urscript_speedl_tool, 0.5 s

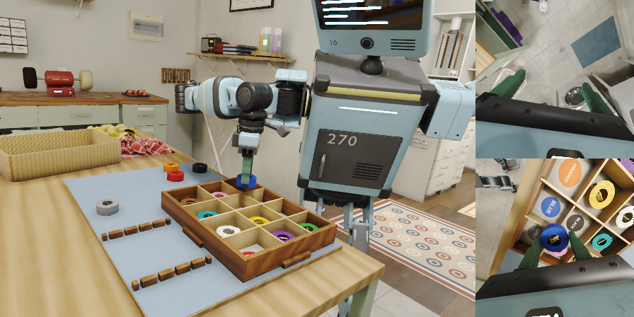R 47 287 804, 0 100 0, -13 0 -99, 53. L 706 55 672, 0 100 0, 99 0 -17, 110. Base. Camera 1278, 2 29 96, 100 -8 0

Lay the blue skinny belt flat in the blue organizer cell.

speedl(in_tool([0.085, 0.001, 0.032, 0.00, -0.01, 0.00]), a=5) # right
rq_move(153) # right
speedl(in_tool([0.000, 0.000, 0.000, 0.00, 0.00, 0.00]), a=5) # left
rq_move(0) # left
set_base([0.000, 0.000, 0.000])
